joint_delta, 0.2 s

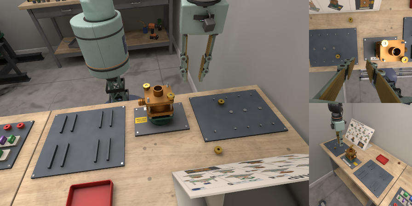R joints 57 37 112 -2 31 46, 413 -587 184, -2 0 -100, -98 19 2, 44. Torso joints 243. Camera 234 -1087 563, 4 70 -71, 99 -12 -7

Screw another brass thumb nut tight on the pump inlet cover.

R471528470516493346500
